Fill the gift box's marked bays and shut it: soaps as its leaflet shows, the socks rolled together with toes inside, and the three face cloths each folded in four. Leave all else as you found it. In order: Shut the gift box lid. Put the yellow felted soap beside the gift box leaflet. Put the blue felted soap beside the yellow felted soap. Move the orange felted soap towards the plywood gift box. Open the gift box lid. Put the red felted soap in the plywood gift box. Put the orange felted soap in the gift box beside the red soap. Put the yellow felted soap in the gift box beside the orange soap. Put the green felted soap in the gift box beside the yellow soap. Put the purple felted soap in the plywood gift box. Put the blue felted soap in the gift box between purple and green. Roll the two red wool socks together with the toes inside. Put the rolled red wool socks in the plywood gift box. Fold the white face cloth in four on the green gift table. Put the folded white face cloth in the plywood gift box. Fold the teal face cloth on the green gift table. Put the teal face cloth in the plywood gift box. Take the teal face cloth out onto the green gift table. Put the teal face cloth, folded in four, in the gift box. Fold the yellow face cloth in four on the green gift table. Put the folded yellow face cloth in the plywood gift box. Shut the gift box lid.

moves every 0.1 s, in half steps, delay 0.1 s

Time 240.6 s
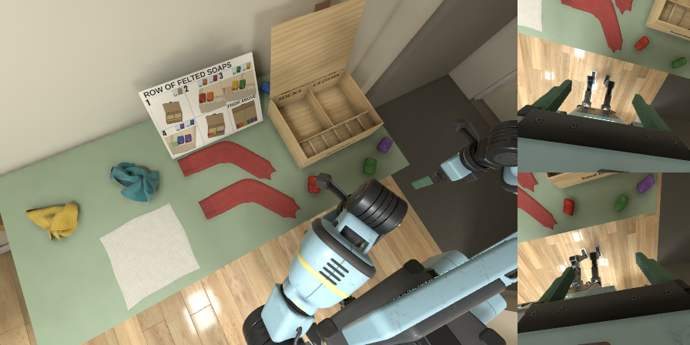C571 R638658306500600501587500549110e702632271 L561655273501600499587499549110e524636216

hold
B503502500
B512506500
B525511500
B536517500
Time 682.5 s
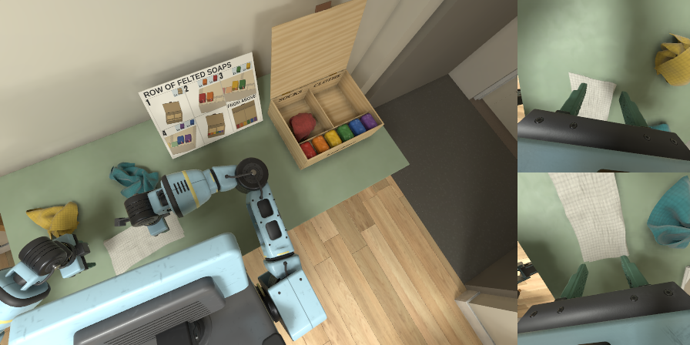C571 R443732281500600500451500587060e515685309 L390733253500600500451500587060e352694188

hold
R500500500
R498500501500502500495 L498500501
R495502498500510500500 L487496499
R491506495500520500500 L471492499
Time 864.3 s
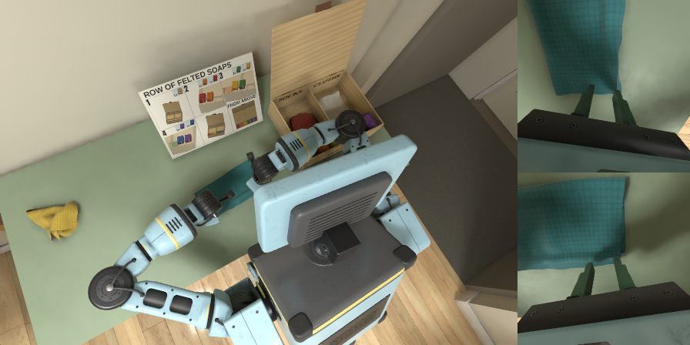C571 R528752320500600500572500569036e596688355 L483753292498600504533505406034e432682234

R499500498500514500500
R499500498
hold
hold
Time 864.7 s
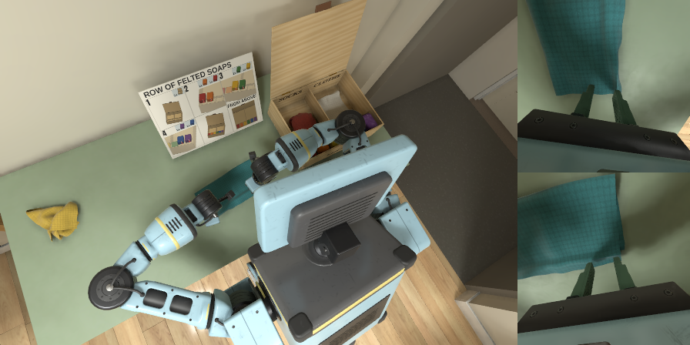C571 R528751319501600500580500560036e595688355 L483753292498600504533505406034e432682234

R503518497e497502499
R506534493501498502500
R505528496
R502516499
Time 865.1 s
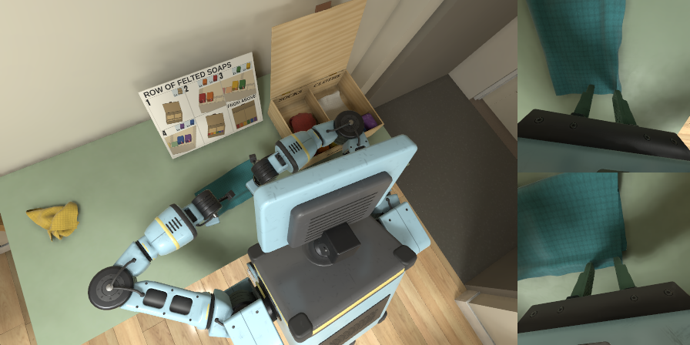C571 R529756318500600500579500561036e595689355 L483753292498600504533505406034e432682234

R500508500
R500506500
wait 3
R500506500500500500497
hold
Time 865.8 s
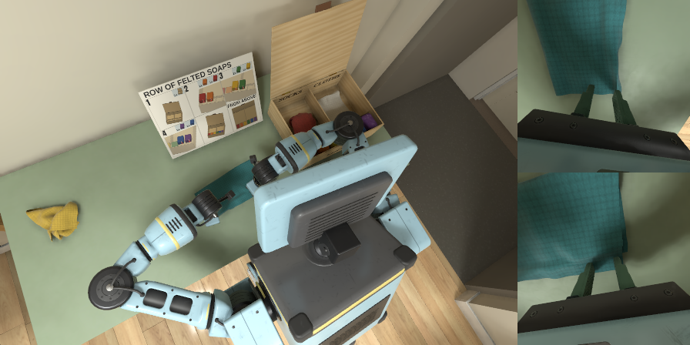C571 R529757318500600500579500561036e595690355 L483753292498600504533505406034e432682234

hold
R500506500499500498497
hold
R501506502500500500497
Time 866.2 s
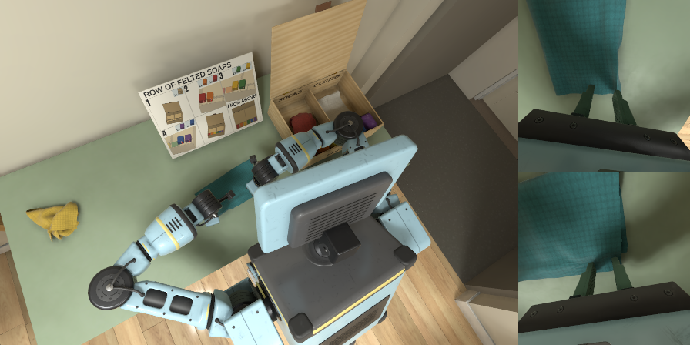C571 R529757318500600500579500561030e595690355 L483753292498600504533505406034e432682234

hold
R501506502500500500497
hold
R500506500499500498497
